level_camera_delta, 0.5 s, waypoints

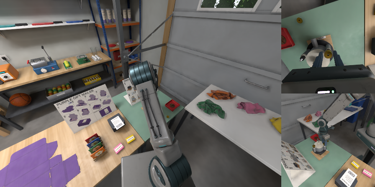R 88 666 584, 0 100 0, -87 0 -49, 34. Base. Camera 822, 0 68 73, 100 0 0

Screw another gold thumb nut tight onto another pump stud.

R501502500500443500500 B500500500
